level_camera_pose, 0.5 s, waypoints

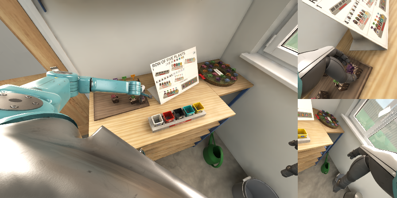R 429 363 61, 0 100 0, 77 0 64, 96, tips 15 -12 123, 21 106 124, 4 106 125. L -49 584 476, 0 100 0, -11 0 -99, 45, tips 16 -17 124, 21 -76 125, 4 -77 125. Base. Head 32 52. Camera 656, 0 78 62, 100 0 0
R607591265500600500577500564096t500500500i500500500m500500500 L488646369500600500489500401045t500500500i500500500m500500500 B500500500 E500500

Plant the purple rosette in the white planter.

L488648369500600500489500401038t499496500i500504500m500504500
